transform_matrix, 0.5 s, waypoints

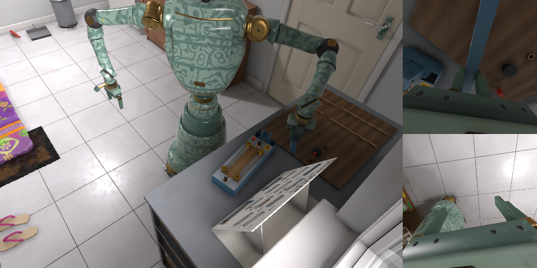R 102 -523 682, 0 0 -100, -56 -83 0, 110. L 362 485 875, 1 0 -100, 14 99 0, 24. Base. Camera 1270 193 1798, -67 -10 -73, -19 98 3
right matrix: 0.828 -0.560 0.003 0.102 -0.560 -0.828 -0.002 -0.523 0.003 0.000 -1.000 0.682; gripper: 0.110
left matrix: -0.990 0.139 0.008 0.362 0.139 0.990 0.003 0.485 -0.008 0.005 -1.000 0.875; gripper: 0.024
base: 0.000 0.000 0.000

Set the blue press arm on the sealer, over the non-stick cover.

right matrix: 0.828 -0.560 0.003 0.103 -0.560 -0.828 -0.001 -0.523 0.003 0.000 -1.000 0.682
left matrix: -0.990 0.139 0.001 0.362 0.139 0.990 0.009 0.486 0.000 0.009 -1.000 0.879; gripper: 0.000
